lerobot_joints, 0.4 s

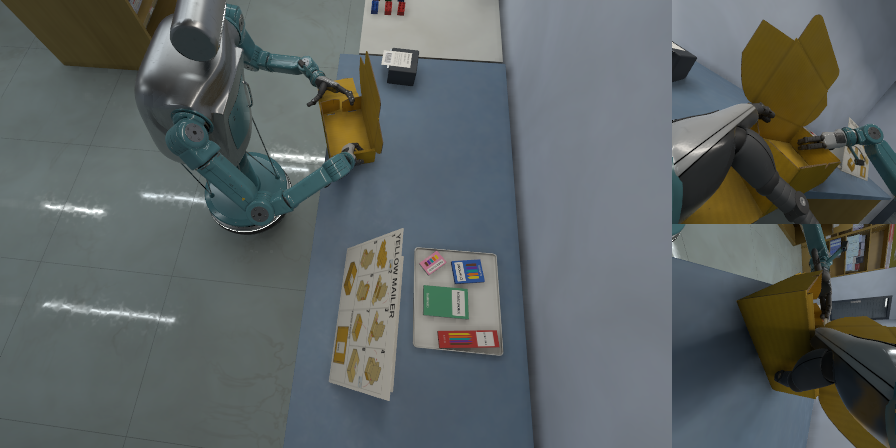R joints 56 25 -32 91 72 -72 -87, 618 -102 813, 59 18 -79, -29 96 -1, 8, tips 15 50 122, 21 72 125, 4 72 123. L joints 5 25 -7 119 93 -35 15, 473 102 850, 7 -99 -11, -99 -5 -15, 96, tips 14 36 107, 22 -130 107, 8 -130 108. Torso joints 179. Base. Camera 646 -768 1920, -7 35 -93, 99 13 -3
{"right_j1.pos": 56.2, "right_j2.pos": 25.5, "right_j3.pos": -32.1, "right_j4.pos": 91.1, "right_j5.pos": 71.6, "right_j6.pos": -71.6, "right_j7.pos": -86.5, "right_grip.pos": 8, "right_thumb_x.pos": 15.1, "right_thumb_y.pos": 49.5, "right_thumb_z.pos": 122.2, "right_index_x.pos": 21.1, "right_index_y.pos": 72.5, "right_index_z.pos": 124.6, "right_middle_x.pos": 3.9, "right_middle_y.pos": 71.9, "right_middle_z.pos": 123.3, "left_j1.pos": 5.0, "left_j2.pos": 24.6, "left_j3.pos": -6.5, "left_j4.pos": 118.6, "left_j5.pos": 92.6, "left_j6.pos": -34.9, "left_j7.pos": 14.7, "left_grip.pos": 100, "left_thumb_x.pos": 14.2, "left_thumb_y.pos": 35.9, "left_thumb_z.pos": 107.0, "left_index_x.pos": 21.6, "left_index_y.pos": -129.7, "left_index_z.pos": 107.3, "left_middle_x.pos": 8.2, "left_middle_y.pos": -130.2, "left_middle_z.pos": 108.1, "t1.pos": 178.5, "forward.pos": 0.0, "left.pos": 0.0, "turn_left.pos": 0.0}

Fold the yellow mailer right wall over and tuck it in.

{"right_j1.pos": 56.2, "right_j2.pos": 25.5, "right_j3.pos": -32.1, "right_j4.pos": 91.2, "right_j5.pos": 71.6, "right_j6.pos": -71.6, "right_j7.pos": -86.4, "right_grip.pos": 0, "right_thumb_x.pos": 19.0, "right_thumb_y.pos": 74.8, "right_thumb_z.pos": 108.1, "right_index_x.pos": 20.3, "right_index_y.pos": 57.9, "right_index_z.pos": 120.7, "right_middle_x.pos": 4.0, "right_middle_y.pos": 64.3, "right_middle_z.pos": 120.6, "left_j1.pos": 5.1, "left_j2.pos": 24.7, "left_j3.pos": -6.5, "left_j4.pos": 118.9, "left_j5.pos": 92.3, "left_j6.pos": -34.9, "left_j7.pos": 15.4, "left_grip.pos": 100, "left_thumb_x.pos": 13.9, "left_thumb_y.pos": 35.8, "left_thumb_z.pos": 106.9, "left_index_x.pos": 21.8, "left_index_y.pos": -130.9, "left_index_z.pos": 106.1, "left_middle_x.pos": -5.8, "left_middle_y.pos": -125.6, "left_middle_z.pos": 110.3, "t1.pos": 178.2, "forward.pos": 0.0, "left.pos": 0.0, "turn_left.pos": 0.0}
